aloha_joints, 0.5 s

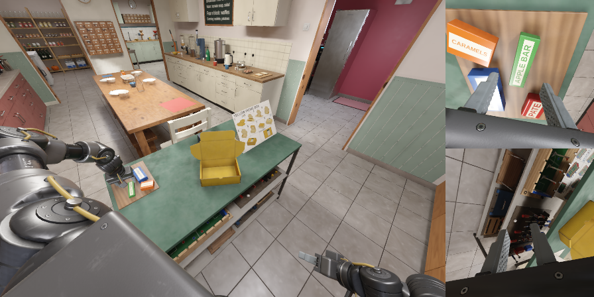R joints 57 47 -93 119 -31 -25 119, 426 -118 121, 24 60 -76, -36 79 50, 31. L joints 47 90 -93 80 -36 -6 143, 291 768 88, 14 24 -96, -87 50 0, 60. Torso joints 841. Base. Head 32 40. Camera 122 45 767, 65 41 -64, 53 -85 0
[0.827, 1.567, -1.617, 1.400, -0.620, -0.109, 2.502, 0.55, 0.990, 0.818, -1.619, 2.076, -0.537, -0.433, 2.069, 0.28, 0.841, 0.000, 0.000, 0.000, 0.557, 0.692]

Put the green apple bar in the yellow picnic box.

[0.739, 1.451, -1.662, 1.244, -0.492, -0.057, 2.511, 0.55, 0.989, 0.820, -1.619, 2.078, -0.535, -0.434, 2.067, 0.28, 0.841, 0.000, 0.000, 0.000, 0.554, 0.694]
